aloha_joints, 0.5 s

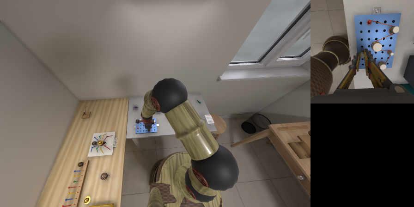R joints -36 14 43 103 0 20 119, 394 264 50, 0 0 -100, 99 12 0, 13. Torso joints 251. Base. Camera 48 198 952, 57 2 -82, 3 -100 0
[-0.627, 0.252, 0.750, 1.794, 0.000, 0.343, 2.082, 0.10, 0.251, 0.000, 0.000, 0.000]

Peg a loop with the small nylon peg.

[-0.627, 0.271, 0.760, 1.784, 0.000, 0.325, 2.082, 0.06, 0.251, 0.000, 0.000, 0.000]
